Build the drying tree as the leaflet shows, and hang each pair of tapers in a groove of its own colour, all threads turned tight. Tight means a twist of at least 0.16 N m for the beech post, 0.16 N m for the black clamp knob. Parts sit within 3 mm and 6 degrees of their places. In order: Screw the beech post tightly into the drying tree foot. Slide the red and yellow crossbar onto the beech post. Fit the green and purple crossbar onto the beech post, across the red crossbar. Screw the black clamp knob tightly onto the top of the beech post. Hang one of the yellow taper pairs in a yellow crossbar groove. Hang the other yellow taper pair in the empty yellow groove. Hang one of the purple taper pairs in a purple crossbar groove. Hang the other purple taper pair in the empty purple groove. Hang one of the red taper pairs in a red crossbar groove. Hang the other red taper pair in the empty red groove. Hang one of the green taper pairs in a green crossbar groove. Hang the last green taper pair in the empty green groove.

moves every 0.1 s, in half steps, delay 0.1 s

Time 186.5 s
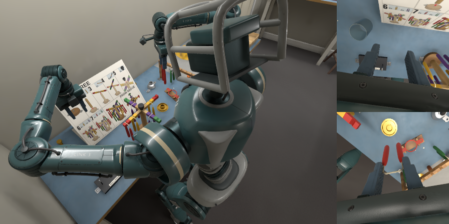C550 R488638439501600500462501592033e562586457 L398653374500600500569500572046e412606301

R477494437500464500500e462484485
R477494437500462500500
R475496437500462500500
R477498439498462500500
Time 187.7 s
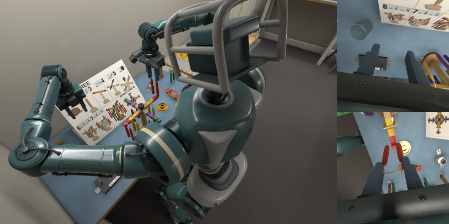C550 R479636413501600500420501560033e544582451 L398653374500600500569500572046e412606301

R495514503
R498514502
R500512500
R500514500502498500500
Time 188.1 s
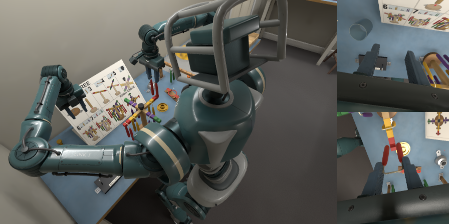C550 R478639414500600500420501560033e544583452 L398653374500600500569500572046e412606301

R500518500
R500532500500500500500e497508503
R500550500e497514505
R502568500e492524508
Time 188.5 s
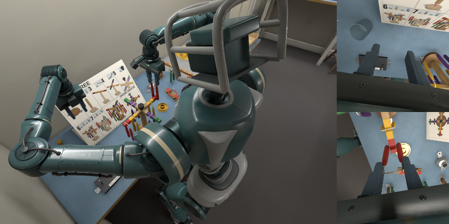C550 R478645414500600500420500560033e544585452 L398653374500600501569500572046e412606301

R502578498e490532510
R502580498e488534509
R500578500e486534507
R500564500
